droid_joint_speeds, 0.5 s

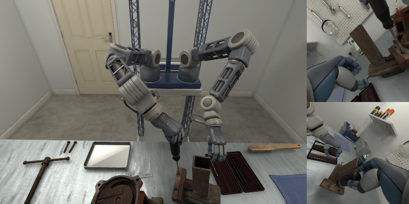R joints 30 71 74 59 -32 51 -42, 870 -31 255, 2 19 -98, 54 83 17, 14, tips 14 21 104, 13 58 105, 5 38 53, -9 36 47. L joints 36 60 47 107 18 -42 -45, 838 133 131, 42 -7 -90, -90 -9 -42, 30, tips 13 -18 105, 18 -61 105, 3 -60 105, -10 -61 102. Torso joints 674. Camera 1237 -97 667, -82 -1 -57, -2 100 0

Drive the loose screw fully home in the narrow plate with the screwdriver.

[-0.53, -0.84, -1.38, 0.60, 0.00, -0.91, 2.19, 1.00, 0.000, 0.000, 0.000, 0.000, 0.000, 0.000, 0.000, 0.000, 0.000, 0.000, 0.000, 0.000, 0.00, 0.00, 0.00, 0.00, 0.00, 0.00, 0.00, 0.62, 0.000, 0.000, 0.000, 0.000, 0.000, 0.000, 0.000, 0.000, 0.000, 0.000, 0.000, 0.000, -0.001]
